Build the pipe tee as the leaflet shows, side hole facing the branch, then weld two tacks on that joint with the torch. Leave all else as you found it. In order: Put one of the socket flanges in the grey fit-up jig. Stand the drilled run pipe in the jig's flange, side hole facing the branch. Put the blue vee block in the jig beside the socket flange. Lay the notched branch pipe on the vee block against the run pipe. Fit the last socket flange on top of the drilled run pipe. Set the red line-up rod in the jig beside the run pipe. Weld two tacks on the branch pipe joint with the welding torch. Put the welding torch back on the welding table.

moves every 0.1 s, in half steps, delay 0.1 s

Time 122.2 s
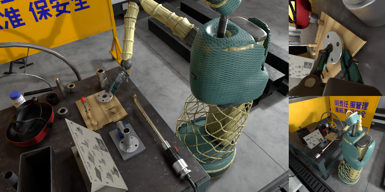C545 R418794560444565448547576544040e475669668

R499500499491500511500
R501498501483500517500
R503498503479500521500
R504498504479500524500
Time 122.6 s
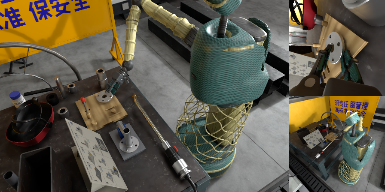C545 R418794560439555443541583537040e477679676

R503496503479500524500
R499496501479500521500
R495494497485500516500
R491494490489500512500
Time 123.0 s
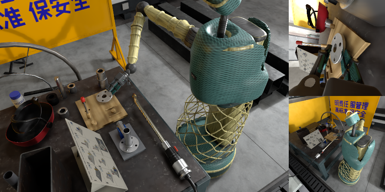C545 R418794560431536437527593524041e484700689

R487492485
R487494485496500504500
R491496490
hold
